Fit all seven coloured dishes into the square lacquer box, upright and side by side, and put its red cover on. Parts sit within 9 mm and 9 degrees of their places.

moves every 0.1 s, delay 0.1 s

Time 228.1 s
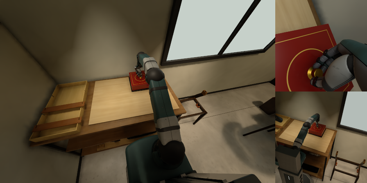C548 R504651442532593480449535579017t514528624i525559625m506560625e519576346

hold
R503501500
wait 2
R503502500t502509498i499496499m500497499
Rt499500500i500499500m500499500
Rt500498500i500502500m500502500
Rt500496500i500505500m500504500
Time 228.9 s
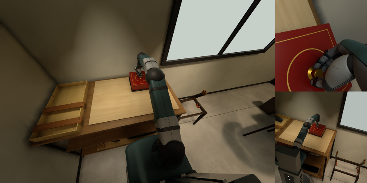C548 R504652442532593480449534579019t513526625i524558625m506561626e520576346

Rt501491499i501514500m500512499
Rt502481499i501523500m500523499
Rt502487500i500523500m500518500
Ri500528499m500512500
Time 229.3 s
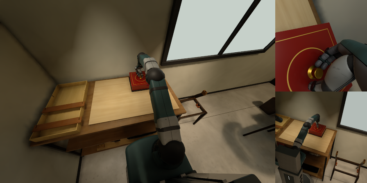C548 R505651442532593480449535579049t514511624i524571624m506578625e520576346

Ri499525499m500507500
R500504501499500500500t500501500i499523499m500506500
R501505501t500501500i500520500
Ri501518500m500500501
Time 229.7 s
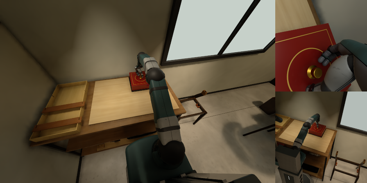C548 R504651442532593480449534579059t515510624i522582623m506585625e520576346

R502506501i501518500m500498500
R502505501i502517500m500497500
R501500501
R502492501
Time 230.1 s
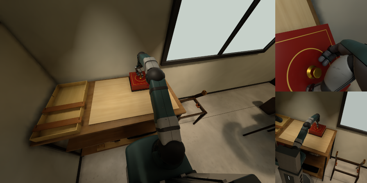C548 R504650442532593480449534579060t515511624i522589625m506583625e520576346

R502482501i503511500
R502472500i502497501
R502465497i500486502
R502463494i499485501
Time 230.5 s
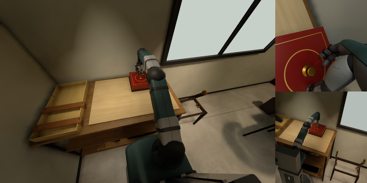C548 R505640441532592479449535579063t515511624i525594625m506583625e520573344

R502460489i499489500
R503459482
R503462479
R503470482
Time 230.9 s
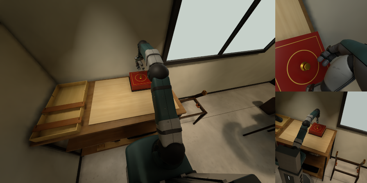C548 R506623435532593480449535579057t515511624i524583625m506583625e521563337

R502482488
R501492495
hold
hold
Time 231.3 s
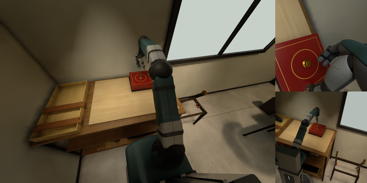C548 R506618432532592479449535579057t515511624i524583625m506583625e522559334

hold
hold
hold
hold
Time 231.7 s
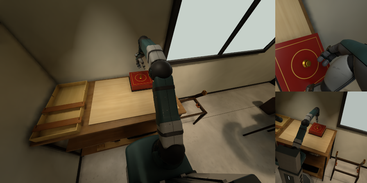C548 R506618432532592479449535579057t515511624i524583625m506583625e522559334

hold
hold
hold
hold
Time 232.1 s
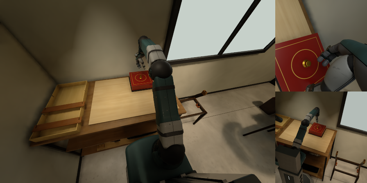C548 R506618432532592479449535579057t515511624i524583625m506583625e522559334

done
